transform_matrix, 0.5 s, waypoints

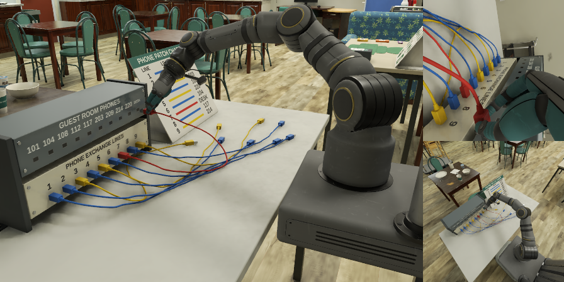R 617 -91 978, 54 7 -84, -10 100 2, 4, tips 14 27 105, 14 51 106, 5 38 53. Base. Camera 48 768 1312, 37 -84 -39, -91 -40 0
matrix: -0.837 -0.097 0.539 0.617 -0.070 0.995 0.070 -0.091 -0.543 0.021 -0.839 0.978; gripper: 0.004; thumb: 0.014 0.027 0.105; index: 0.014 0.051 0.106; middle: 0.005 0.038 0.053
base: 0.000 0.000 0.000

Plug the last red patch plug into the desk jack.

matrix: -0.837 -0.097 0.539 0.634 -0.070 0.995 0.070 -0.091 -0.543 0.021 -0.839 0.978; gripper: 0.000; thumb: 0.016 0.038 0.102; index: 0.015 0.041 0.102
